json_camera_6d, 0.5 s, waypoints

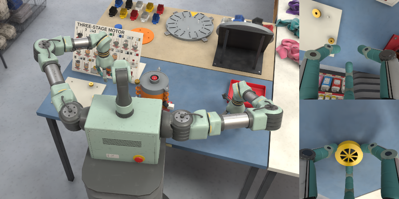R 437 114 1792, 0 67 74, 100 -5 5, 52, tips 0 -35 146, 29 18 145, -29 18 145. L -231 -126 1816, 0 68 73, 87 -36 33, 42, tips 0 29 146, 26 -15 147, -25 -15 146. Base. Camera 2211, 0 -68 -74
{"right": {"position": [0.437, 0.114, 1.792], "rotation": [-0.071, -0.736, 0.673, 0.998, -0.053, 0.047], "gripper": 0.052, "thumb": [0.000, -0.035, 0.146], "index": [0.029, 0.018, 0.145], "middle": [-0.029, 0.018, 0.145]}, "left": {"position": [-0.231, -0.126, 1.816], "rotation": [-0.486, -0.640, 0.596, 0.874, -0.357, 0.330], "gripper": 0.042, "thumb": [0.000, 0.029, 0.146], "index": [0.026, -0.015, 0.147], "middle": [-0.025, -0.015, 0.146]}, "base": [0.000, 0.000, 0.000]}

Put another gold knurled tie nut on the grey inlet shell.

{"right": {"position": [0.438, 0.113, 1.792], "rotation": [-0.070, -0.732, 0.678, 0.998, -0.054, 0.044], "gripper": 0.038, "thumb": [0.001, -0.019, 0.141], "index": [0.003, 0.005, 0.134], "middle": [-0.005, 0.005, 0.135]}, "left": {"position": [-0.286, -0.126, 1.873], "rotation": [-0.999, -0.031, 0.032, 0.044, -0.733, 0.679], "gripper": 0.042, "thumb": [0.000, 0.029, 0.146], "index": [0.025, -0.014, 0.146], "middle": [-0.025, -0.015, 0.146]}, "base": [0.000, 0.000, 0.000]}
